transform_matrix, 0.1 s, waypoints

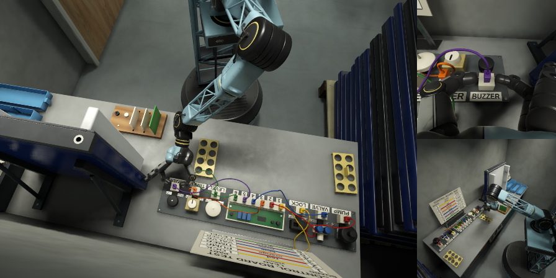R 759 -348 65, 81 -32 -48, -37 -93 1, 34, tips 0 -30 158, 30 119 162, 0 27 160, -30 125 157. Base. Camera 993 -209 1140, -36 3 -93, 15 99 -3
matrix: 0.452 -0.368 0.813 0.759 -0.174 -0.930 -0.324 -0.348 0.875 0.005 -0.484 0.065; gripper: 0.034; thumb: 0.000 -0.030 0.158; index: 0.030 0.119 0.162; middle: 0.000 0.027 0.160; ring: -0.030 0.125 0.157
base: 0.000 0.000 0.000

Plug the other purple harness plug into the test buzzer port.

matrix: 0.453 -0.375 0.809 0.739 -0.179 -0.927 -0.330 -0.342 0.873 0.005 -0.487 0.086; gripper: 0.033; index: 0.030 0.133 0.148; middle: 0.000 0.027 0.159
